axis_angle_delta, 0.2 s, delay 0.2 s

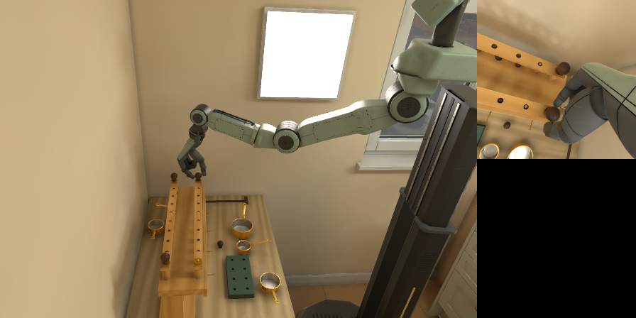R 781 -113 350, -43 6 -90, 89 -12 -44, 19, tips 20 29 149, 20 83 150, 8 52 89, -13 48 79. Base. Camera 571 1096 1147, 3 -86 -51, -100 -7 5

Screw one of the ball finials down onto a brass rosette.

position: 0.0 0.2 0.0; rotation: 0.00 0.01 1.00 35.6; gripper: 1.9; thumb: 0.0 0.0 0.0; index: 0.0 0.0 0.0; middle: 0.0 0.0 0.0; ring: 0.0 0.0 -0.1
base: 0.0 0.0 0.0
